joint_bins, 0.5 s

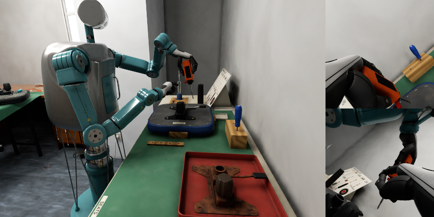R joints 17 11 -29 119 37 -33 -18, 484 31 225, 53 58 -62, 42 46 78, 0, tips 33 78 94, 29 110 121, 5 40 64. L joints 74 16 -46 107 28 -102 47, 564 62 342, 21 -3 -98, -97 13 -21, 36, tips 13 -21 124, 22 -72 126, 5 -73 124. Torso joints 300. Base. Camera 478 -994 492, -6 95 -32, 100 5 -5

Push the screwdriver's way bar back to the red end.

139 132 124 121 130 133 135 0 128 128 128 128 128 128 128 128 128 128 128 128 128 128 128 128 56 128 128 128 128 128 128 128 128 128 128 128 128 128
